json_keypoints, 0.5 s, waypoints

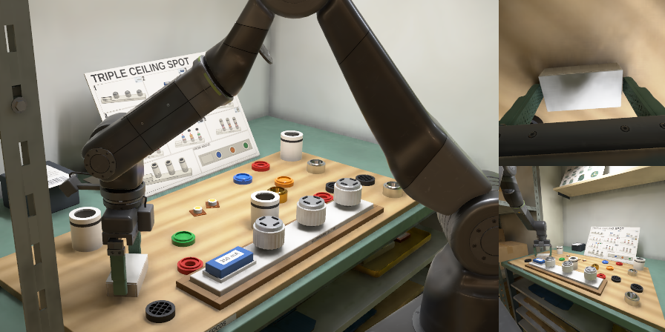R 504 316 39, 0 0 -100, 71 -70 0, 103. Base. Camera -293 792 574, 68 -64 -36, -68 -73 1
{"arm": {"points": [504.8, 315.6, 159.1, 460.7, 359.2, 39.3, 548.1, 272.7, 38.8]}, "base": [0.0, 0.0, 0.000]}

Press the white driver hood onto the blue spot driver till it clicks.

{"arm": {"points": [501.3, 311.0, 171.1, 464.9, 347.5, 51.3, 536.8, 275.1, 50.8]}, "base": [-0.2, 0.0, 0.000]}
